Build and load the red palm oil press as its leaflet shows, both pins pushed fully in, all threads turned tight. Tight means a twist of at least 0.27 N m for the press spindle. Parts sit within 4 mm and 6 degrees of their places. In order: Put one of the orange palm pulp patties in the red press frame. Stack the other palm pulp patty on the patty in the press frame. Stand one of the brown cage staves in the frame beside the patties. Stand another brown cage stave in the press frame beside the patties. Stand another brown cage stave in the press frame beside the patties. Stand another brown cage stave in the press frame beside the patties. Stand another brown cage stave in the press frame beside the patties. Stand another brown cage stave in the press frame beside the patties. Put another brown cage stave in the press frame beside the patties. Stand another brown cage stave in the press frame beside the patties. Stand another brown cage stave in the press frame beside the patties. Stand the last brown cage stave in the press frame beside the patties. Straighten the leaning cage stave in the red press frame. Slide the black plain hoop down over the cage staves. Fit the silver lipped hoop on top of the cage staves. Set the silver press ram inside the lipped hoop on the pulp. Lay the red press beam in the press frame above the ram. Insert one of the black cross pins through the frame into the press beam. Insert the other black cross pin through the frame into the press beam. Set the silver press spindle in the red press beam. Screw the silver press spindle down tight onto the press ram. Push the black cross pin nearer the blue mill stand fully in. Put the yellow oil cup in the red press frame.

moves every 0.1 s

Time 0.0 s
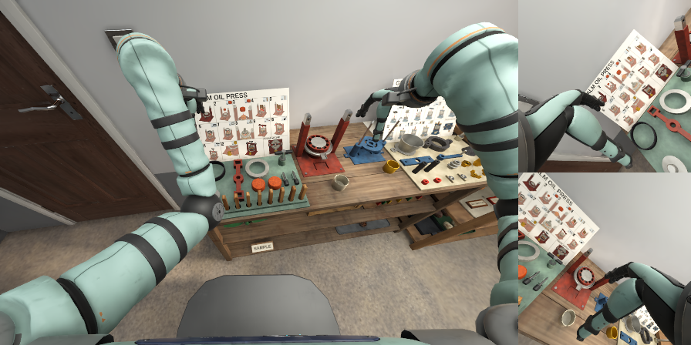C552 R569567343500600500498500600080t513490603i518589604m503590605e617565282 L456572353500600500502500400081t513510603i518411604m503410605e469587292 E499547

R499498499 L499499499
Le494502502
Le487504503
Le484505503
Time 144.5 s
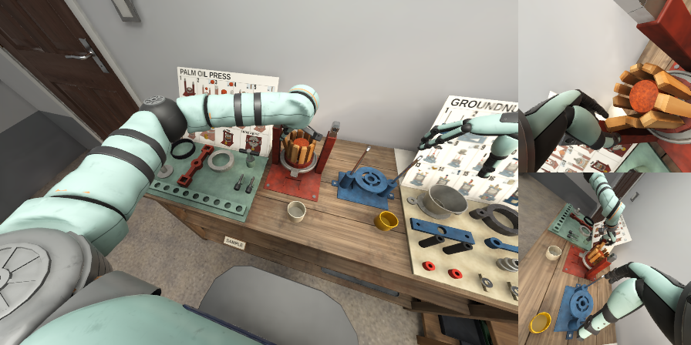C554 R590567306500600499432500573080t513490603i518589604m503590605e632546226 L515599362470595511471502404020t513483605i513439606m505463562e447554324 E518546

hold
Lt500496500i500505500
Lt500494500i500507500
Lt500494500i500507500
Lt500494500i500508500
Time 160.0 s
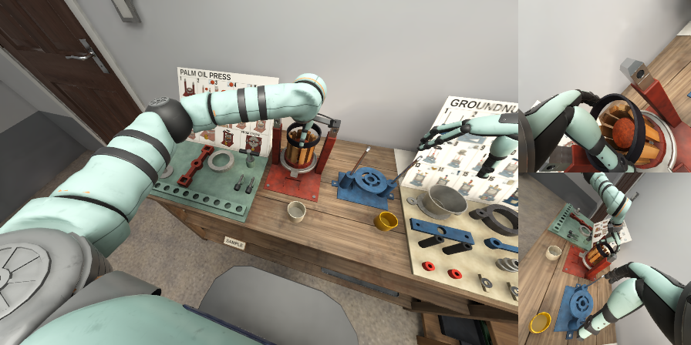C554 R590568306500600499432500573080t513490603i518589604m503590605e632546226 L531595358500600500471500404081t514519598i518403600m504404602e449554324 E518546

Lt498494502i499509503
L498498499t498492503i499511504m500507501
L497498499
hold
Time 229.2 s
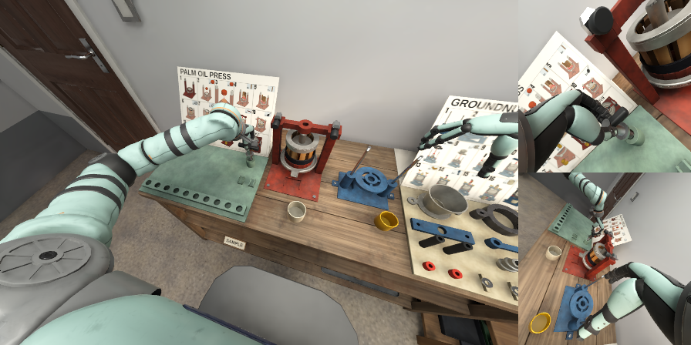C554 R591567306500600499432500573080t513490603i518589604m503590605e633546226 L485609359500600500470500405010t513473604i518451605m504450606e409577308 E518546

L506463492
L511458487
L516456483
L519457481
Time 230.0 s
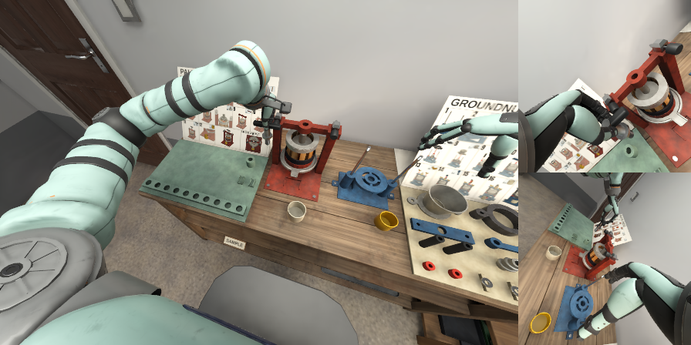C554 R591567306500600499432500573080t513490603i518589604m503590605e633546226 L504575347500600500470500404010t513473604i518451605m504450606e424556321 E518546

L538471499
L540475508e545487508
L541480515e547493504
L539485519e545496501
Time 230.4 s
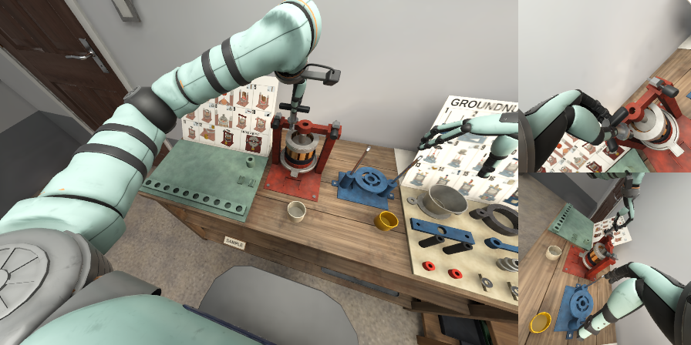C554 R590567306500600499432500573080t513490603i518589604m503590605e632546226 L522565352500600499470499404010t513473604i518451605m504450606e443549325 E518546

L531490517
L522495513
L511497507
hold
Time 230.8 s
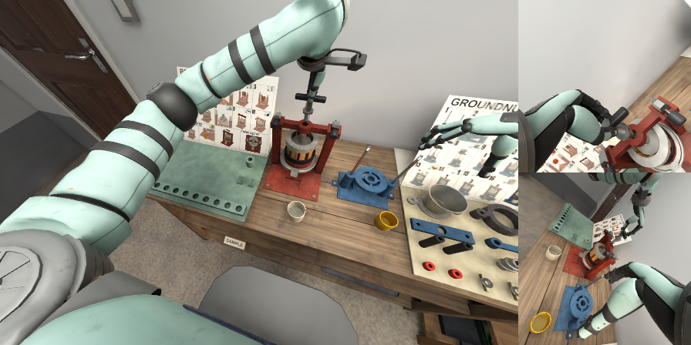C554 R590567306500600499432500573080t513490603i518589604m503590605e632546226 L531563357500600500470500404010t513473604i518451605m504450606e454547324 E518546

L498499500
hold
hold
hold
L499503499501497501500
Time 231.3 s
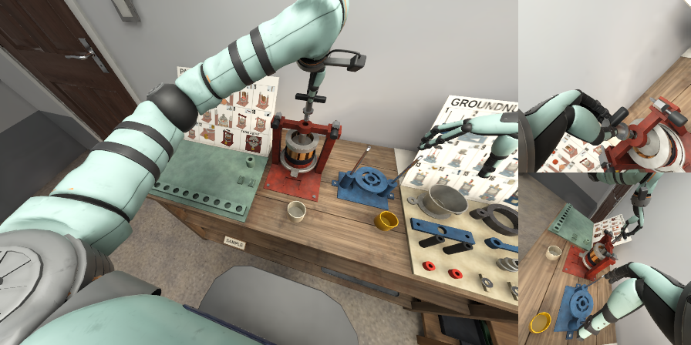C554 R590567306500600499432500573080t513490603i518589604m503590605e632546226 L531564357500600500470500404010t513473604i518451605m504450606e455547324 E518546

L500506500502496501500
L500506500502497501500
L498506499
L498505499
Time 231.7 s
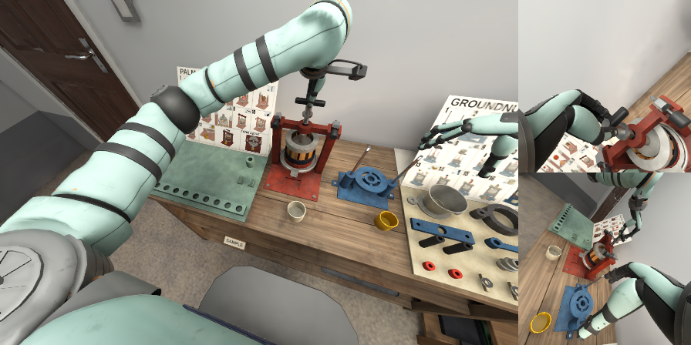C554 R590567306500600499432500573080t513490603i518589604m503590605e632546226 L531567358498600502475502403010t513473604i518451605m504450606e455549324 E518546

L498504499500502500500
L498502499500508500500
L498500499500515500500
L498499498500522500500
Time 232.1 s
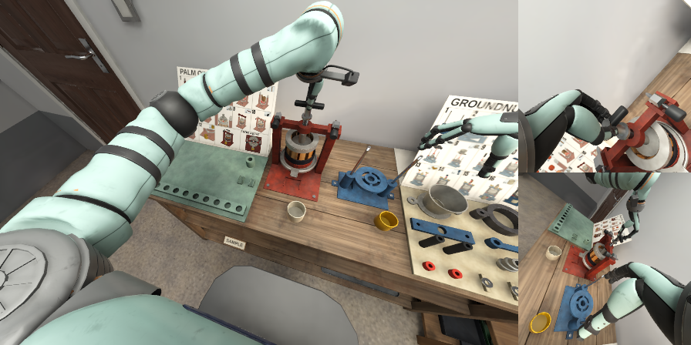C554 R590567306500600499432500573080t513490603i518589604m503590605e632546226 L531569358498600503463502407010t514473604i518451606m504450606e453551324 E518546

L498499498500526499500
L498499498500528499500
L498499498500529500500
L498499498500528500500
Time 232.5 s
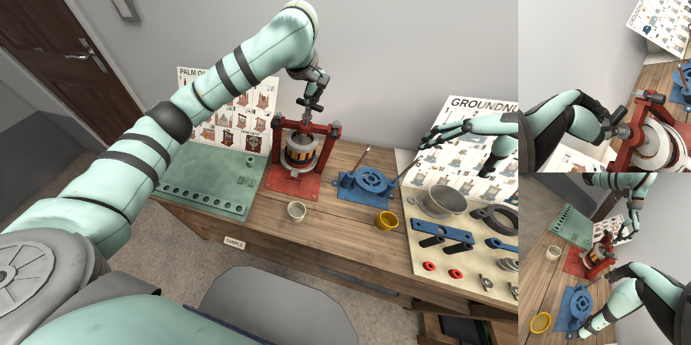C554 R590567306500600499432500573080t513490603i518589604m503590605e633546226 L531569357500600503428502430010t515473604i518450606m504451606e448556324 E518546

L498499498499528500500
L498499498500528500500
L498499498500529500500e507508498
L498499498500529500500
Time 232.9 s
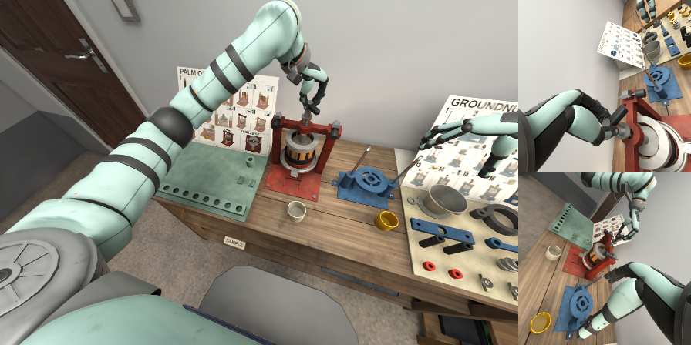C554 R590567306500600499432500573080t513490603i518589604m503590605e633546226 L531569357501600502405502468009t515473604i518450606m504451606e449559323 E518546

L498499499500528500500
L498499499500528500500
L498499498500527500500t500475489
L498499498500523500500
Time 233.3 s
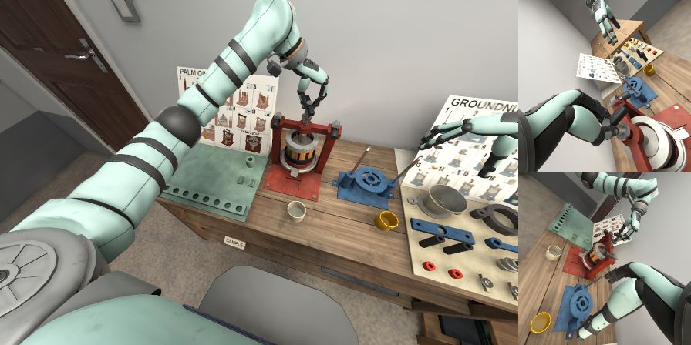C554 R590567306500600499432500573080t513490603i518589604m503590605e632546226 L530569357502600501401502510009t515473604i518450606m504451606e454558323 E518546

L498499499500517500500
L498499499500509500500
hold
hold
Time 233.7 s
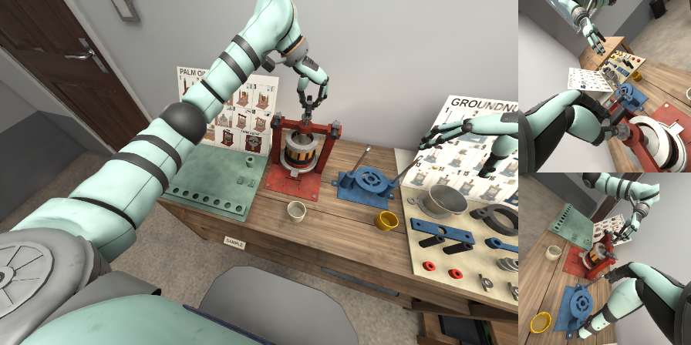C554 R590567306500600499432500573080t513490603i518589604m503590605e632546226 L530569357502600501403502526009t515473604i518450606m504451606e457556323 E518546

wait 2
Lt499487496i500509497m500505498
Lt501500500i500501500m500501500
Lt500501500i500499500m500499500
Lt500501500i500498500m500498500
Lt500501500i500498500m500498500
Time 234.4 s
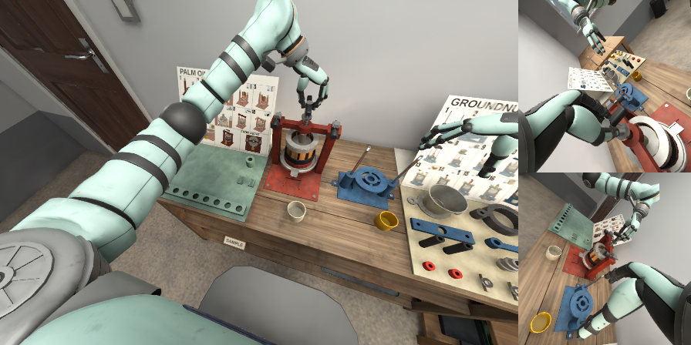C554 R590567306500600499432500573080t513490603i518589604m503590605e632546226 L530569357502600501403502526014t515475605i518448606m504448606e457556323 E518546

Lt500502500i500497500m500497500
Lt499507500i500492499m500492499
Lt499506500i500494500m500492499
Lt499503500i500496500m500495500
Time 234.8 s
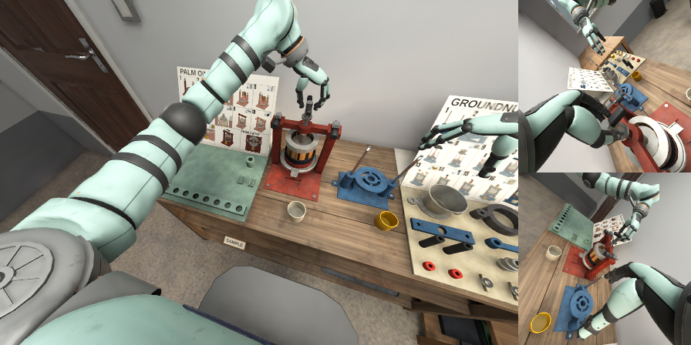C554 R590567306500600499432500573080t513490603i518589604m503590605e632546226 L530569357502600501403502526026t514480605i518442606m504441605e457556323 E518546

L499499499t499500500i500499500m500499500
L499498502499501497500t499503500i500496500m500497500
L499496508497503493500t499509500i500491500m500491500
L500495511496504489500t499515500i500486500m500486500
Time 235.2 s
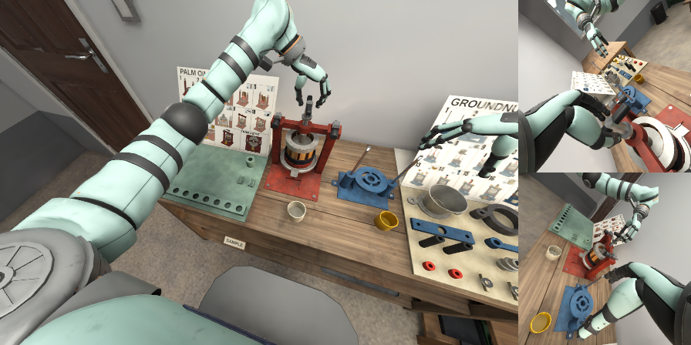C554 R590567306500600499432500573080t513490603i518589604m503590605e632546226 L531568359510600497405510528036t513485605i518436606m504436606e458556323 E518546

L502495510496502487500
L503495509496500487500
L503494509496500487500
L508495506497498490500
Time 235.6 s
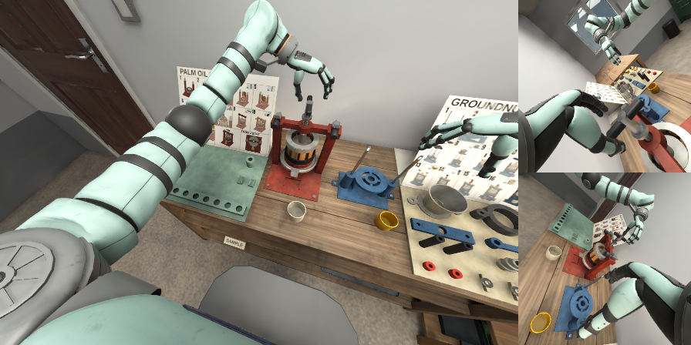C554 R590567306500600499432500573080t513490603i518589604m503590605e633546226 L534567364529595491409530528055t512495605i518427606m504427605e460557322 E518546

L516497502500494498500
L523498496501491502500
L529498490501491501500
L526499480501491500500t501497500
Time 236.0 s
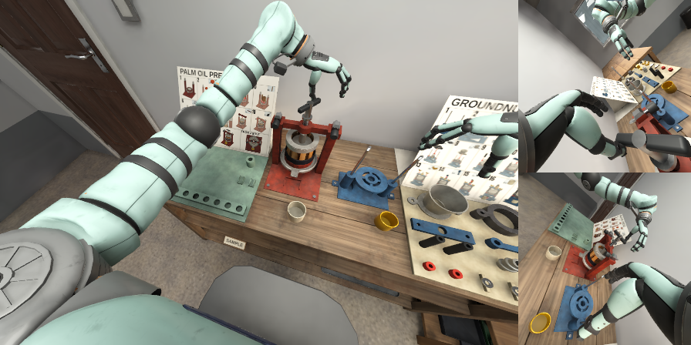C554 R590567306500600499432500573080t513490603i518589604m503590605e633546226 L545566362529596495406529517059t511499604i518427606m504427605e465557321 E518546

L514499468500490500500t502495500
L496499464500491499500
L476499470500491499500t503496500
L464499485499491500500
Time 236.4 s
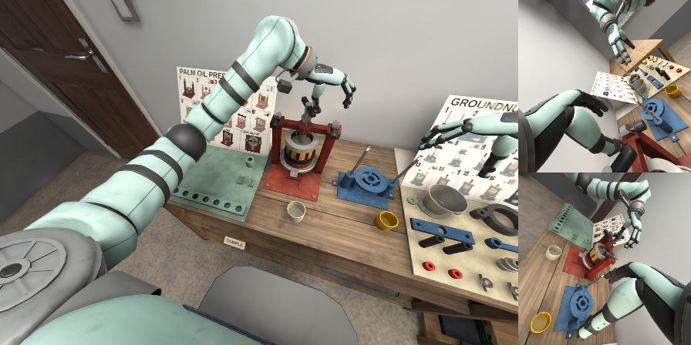C554 R590567306499600499432500573080t513490603i518589604m503590605e632546226 L541567349529596500404529502052t512491604i518427606m504427605e453568321 E518546

L460500505499492500500
L467501524499492500500t503503501
L483501538499492500500t501505501
L503500540500491500500t499505500
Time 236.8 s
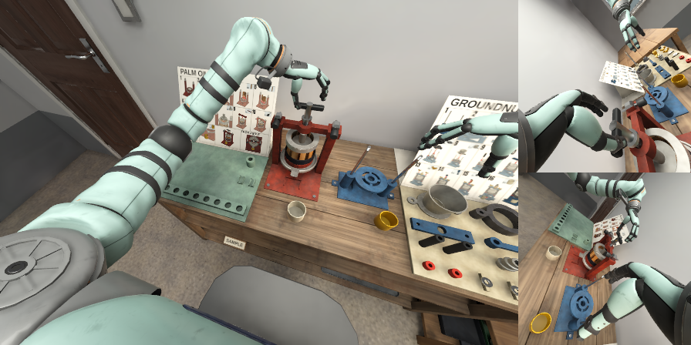C554 R591567306500600500432500573080t513490603i518589604m503590605e633546227 L531567361529596503405530489054t517493605i518427606m504427605e445569322 E518546

L522500533500491500500t497505500
L533500517501491500500t495502500
L537500496501491500500t495499500e529498496
L529499479501491500500
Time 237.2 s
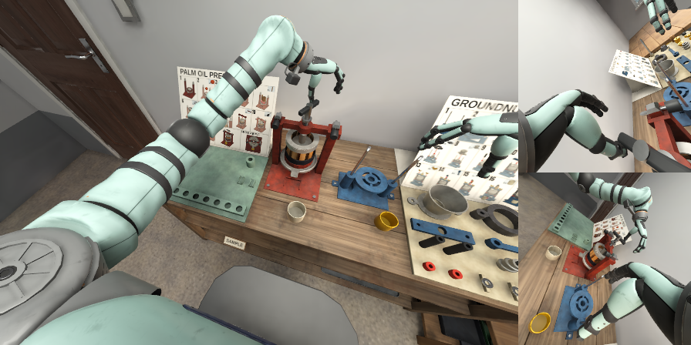C554 R590567306500600499432500573080t513490603i518589604m503590605e632546226 L545568366528596506407529476060t511499604i518427606m504427605e457565321 E518546

L515498465501491500500t499495500
L495498462501491499500t502495500
L476499469501491499500
L464500485500491500500t504499500
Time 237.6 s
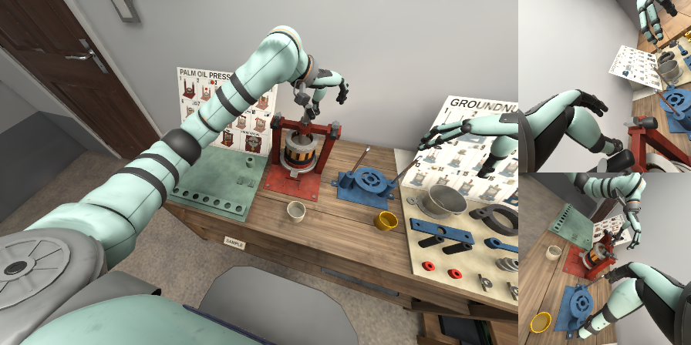C554 R590567306500600499432500573080t513490603i518589604m503590605e632546226 L540568353527595512412530464052t511491604i518427606m504427605e449571320 E518546

L459501506499491500500t504502500
L466501524499491500500t503504500
L482500537499491500500t500505500
L502500539500492500500t498505500
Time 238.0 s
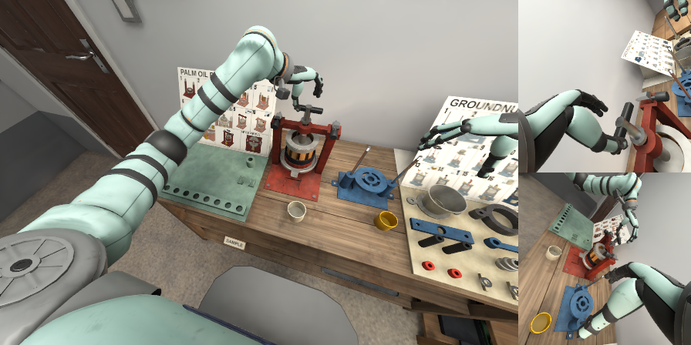C554 R591567306500600500432500573080t513490603i518589604m503590605e633546227 L530569362526595514417530453054t517493605i518427606m504427605e441571321 E518546

L521500533501491501500t496504500
L532500517501491501500t495500500e537493501
L536499496501491500500
L530498477501493499500t498496500
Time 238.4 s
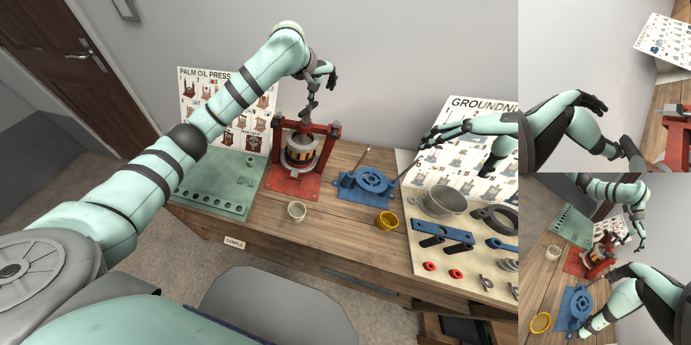C554 R590567306500600499432500573080t513490603i518589604m503590605e632546226 L543570369523596517424528441060t510499604i518427606m504427605e454567321 E518546

L515498463t501495500
L496499460t503495500
L477499467t504498500
L465500483t504501500
